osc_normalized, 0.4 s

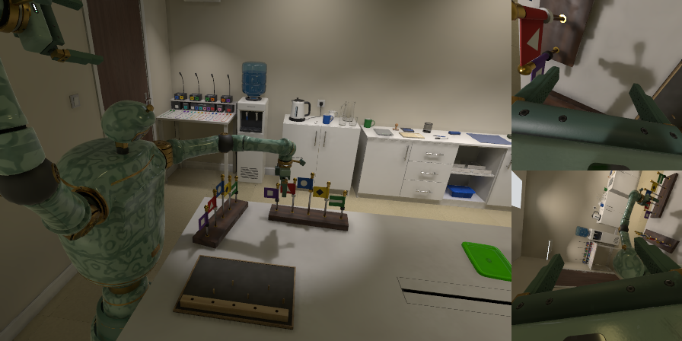R 207 -246 894, 25 95 -21, 46 -31 -84, 110. L 566 489 226, 1 1 -100, 17 -99 -1, 110. Base. Camera 682 -847 901, -17 90 -40, 98 20 3

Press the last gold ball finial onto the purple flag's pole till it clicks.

[0.000, 0.000, 0.000, 0.000, 0.000, 0.000, -1.00, 0.073, -0.241, -0.037, 0.000, 0.000, 0.000, -1.00, 0.000, 0.000, 0.000]
